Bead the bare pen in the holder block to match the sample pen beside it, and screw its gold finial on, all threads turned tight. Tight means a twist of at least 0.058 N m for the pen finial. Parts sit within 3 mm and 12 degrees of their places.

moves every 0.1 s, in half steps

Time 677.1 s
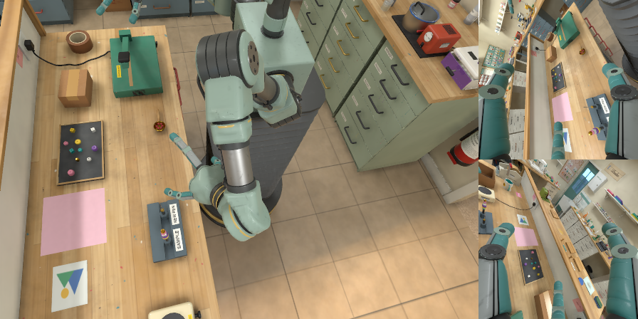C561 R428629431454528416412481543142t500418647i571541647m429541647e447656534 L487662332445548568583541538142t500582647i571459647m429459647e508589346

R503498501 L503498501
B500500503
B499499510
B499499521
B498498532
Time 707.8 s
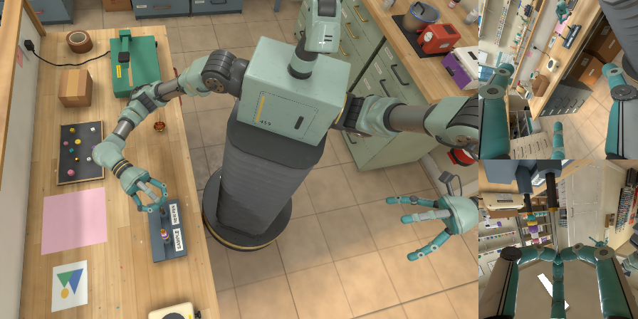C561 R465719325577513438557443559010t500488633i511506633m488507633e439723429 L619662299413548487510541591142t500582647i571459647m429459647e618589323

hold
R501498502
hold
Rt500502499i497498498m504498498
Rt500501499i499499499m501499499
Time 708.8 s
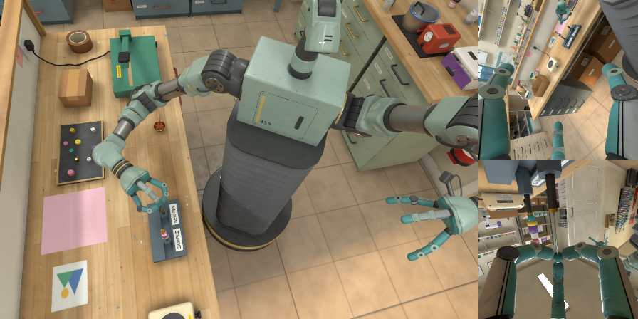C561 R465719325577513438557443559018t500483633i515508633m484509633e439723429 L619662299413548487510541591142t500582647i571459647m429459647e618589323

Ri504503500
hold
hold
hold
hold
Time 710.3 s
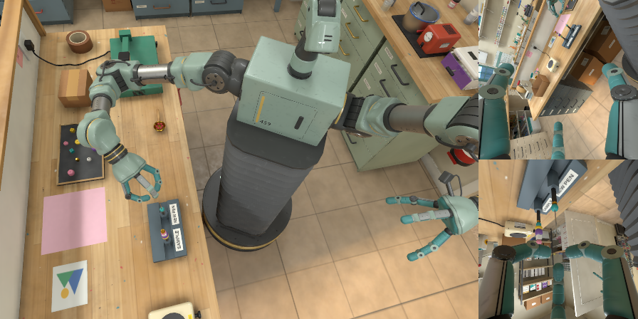C561 R461709329558567454581457540025t500479633i518511633m482511633e420691424 L619662299413548487510541591142t500582647i571459647m429459647e618589323

R497466504542502555500e483470386
R497464504542500555500e491476367
R500458500538500551500e495468369
R500456500534500543500
R503462501524502531500
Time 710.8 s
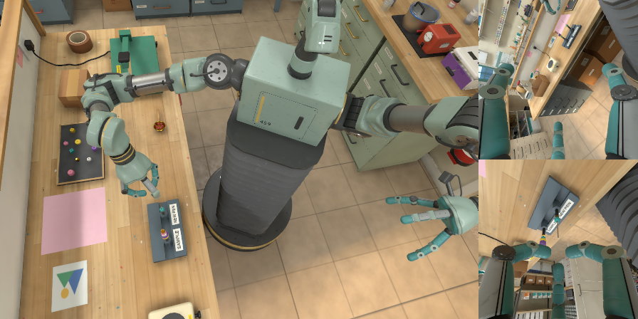C561 R460704329532591475592476531026t500479633i518511633m482511633e417684403 L619662299413548487510541591142t500582647i571459647m429459647e618589323

R502474504
hold
hold
hold
hold
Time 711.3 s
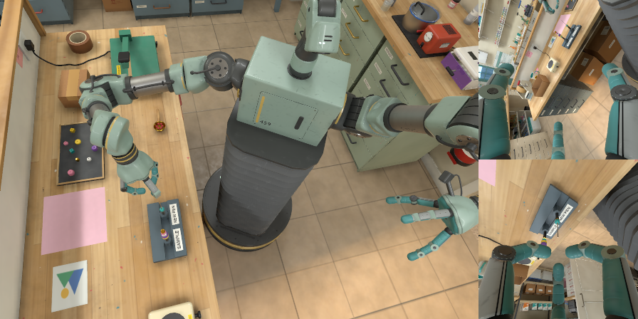C561 R460702330527594478594480529026t500479633i518511633m482511633e417681397 L619662299413548487510541591142t500582647i571459647m429459647e618589323

R488496497499502503500t500498500i502501500m499500500
R471492494495506509500
R454492491489514528500
R440492491480522545500
R420494490475528554500
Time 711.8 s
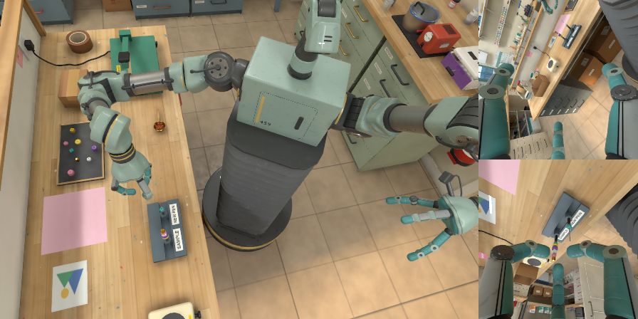C561 R452701328512595472597495523029t500478633i520512633m481511633e416678399 L619662299413548487510541591142t500582647i571459647m429459647e618589323

R399498489475530550500
R384502490482530536500
R383510492488528521500
R398514496494524510500
R422514500495518504500
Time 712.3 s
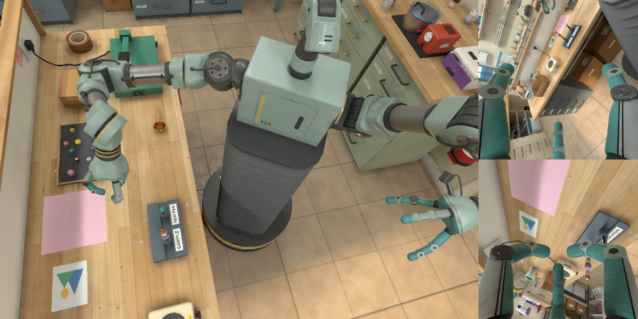C561 R431703326487592463599515505029t500478633i520512633m481511633e415675408 L619662299413548487510541591142t500582647i571459647m429459647e618589323

R453510500
hold
hold
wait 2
R502498504
B500500499
